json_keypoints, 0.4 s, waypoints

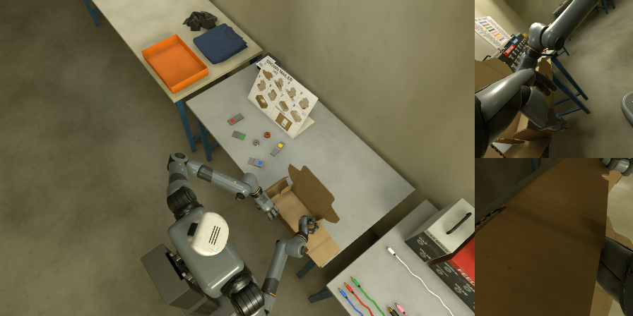R 584 -125 855, 89 -28 -37, 28 96 -4, 0, tips 15 35 108, 24 50 110, 6 45 63, -14 43 56. L 407 67 862, 3 -14 -99, -21 97 -15, 67, tips 17 -5 124, 27 -88 125, 6 -89 125, -16 -89 121. Base. Camera 24 -288 2438, 26 39 -88, 80 -59 -3
{"right": {"points": [477.8, -91.6, 900.2, 581.2, -134.3, 855.8, 586.9, -115.1, 855.0], "thumb": [15.1, 35.2, 107.6], "index": [24.2, 50.1, 109.6], "middle": [5.6, 45.3, 62.9], "ring": [-13.6, 43.2, 56.1]}, "left": {"points": [403.7, 84.2, 980.7, 398.3, 109.3, 855.6, 416.2, 24.9, 868.3], "thumb": [17.2, -4.9, 123.9], "index": [27.4, -88.5, 124.7], "middle": [5.6, -88.7, 124.7], "ring": [-16.4, -89.1, 121.4]}, "base": [0.0, 0.0, 0.000]}

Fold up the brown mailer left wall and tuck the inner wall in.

{"right": {"points": [474.5, -90.4, 887.8, 580.3, -133.9, 850.4, 586.1, -114.5, 849.7], "thumb": [18.6, 54.8, 95.3], "index": [23.2, 34.4, 97.3], "middle": [5.6, 45.1, 63.5], "ring": [-13.4, 43.3, 56.1]}, "left": {"points": [404.7, 84.7, 980.6, 399.0, 110.0, 855.6, 417.1, 25.3, 868.2], "thumb": [16.9, -4.0, 123.8], "index": [27.3, -88.5, 124.7], "middle": [5.6, -88.9, 124.8], "ring": [-16.3, -89.0, 120.5]}}
